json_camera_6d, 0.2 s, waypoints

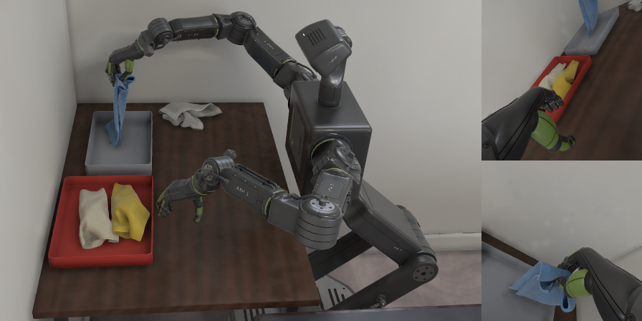R -391 -251 1979, -22 81 55, -98 -19 -11, 0, tips 15 46 122, 24 58 126, 3 57 125, -13 52 122, -27 53 109. L -152 139 1621, -7 79 61, 90 31 -30, 64, tips 15 -7 124, 21 -86 125, 4 -86 125, -13 -87 121, -28 -89 109. Base. Camera 1935, 6 -83 -56
{"right": {"position": [-0.391, -0.251, 1.979], "rotation": [-0.012, 0.560, -0.828, -0.976, -0.187, -0.113], "gripper": 0.000, "thumb": [0.015, 0.046, 0.122], "index": [0.024, 0.058, 0.126], "middle": [0.003, 0.057, 0.125], "ring": [-0.013, 0.052, 0.122], "little": [-0.027, 0.053, 0.109]}, "left": {"position": [-0.152, 0.139, 1.621], "rotation": [0.428, -0.527, 0.734, 0.901, 0.308, -0.305], "gripper": 0.064, "thumb": [0.015, -0.007, 0.124], "index": [0.021, -0.086, 0.125], "middle": [0.004, -0.086, 0.125], "ring": [-0.013, -0.087, 0.121], "little": [-0.028, -0.089, 0.109]}, "base": [0.000, 0.000, 0.000]}

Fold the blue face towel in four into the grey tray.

{"right": {"position": [-0.407, -0.265, 1.965], "rotation": [-0.047, 0.558, -0.829, -0.975, -0.205, -0.083], "gripper": 0.000, "thumb": [0.019, 0.072, 0.108], "index": [0.020, 0.039, 0.117], "middle": [0.004, 0.047, 0.120], "ring": [-0.013, 0.052, 0.122], "little": [-0.027, 0.053, 0.109]}, "left": {"position": [-0.152, 0.138, 1.621], "rotation": [0.428, -0.528, 0.733, 0.901, 0.308, -0.305], "gripper": 0.064, "thumb": [0.015, -0.007, 0.124], "index": [0.021, -0.086, 0.125], "middle": [0.004, -0.086, 0.125], "ring": [-0.013, -0.087, 0.121], "little": [-0.027, -0.088, 0.110]}, "base": [0.000, 0.000, 0.000]}
